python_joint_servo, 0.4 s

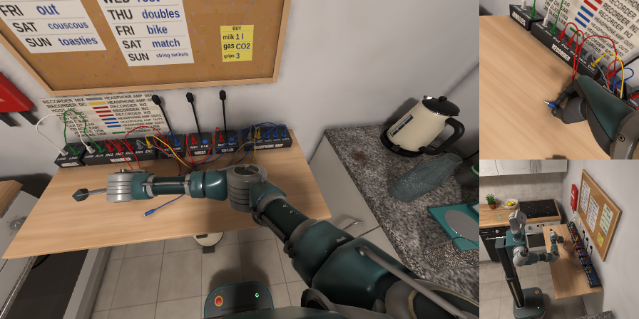R joints 59 -16 -88 68 25 -69 81, 477 337 940, -4 18 -98, 97 24 0, 0, tips 15 35 125, 16 57 125, 7 44 66, -10 41 58, -21 40 53. Torso joints 814. Base. Head -7 52. Camera 127 -9 1528, 62 -7 -78, -12 -99 0
arm.servo_j([1.032, -0.278, -1.542, 1.190, 0.431, -1.201, 1.410])
arm.gripper.move(0.000)
arm.move_thumb(0.015, 0.035, 0.125)
arm.move_index(0.016, 0.057, 0.125)
arm.move_middle(0.007, 0.044, 0.066)
arm.move_ring(-0.010, 0.041, 0.058)
arm.move_little(-0.021, 0.040, 0.053)
torso.move(0.814)
base.move(0.000, 0.000, 0.000)
head.move(-0.121, 0.900)

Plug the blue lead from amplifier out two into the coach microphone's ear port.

arm.servo_j([1.081, -0.238, -1.534, 1.300, 0.445, -1.290, 1.463])
arm.move_thumb(0.016, 0.047, 0.122)
arm.move_index(0.017, 0.049, 0.123)
arm.move_middle(0.007, 0.044, 0.063)
arm.move_ring(-0.010, 0.041, 0.057)
arm.move_little(-0.021, 0.041, 0.051)
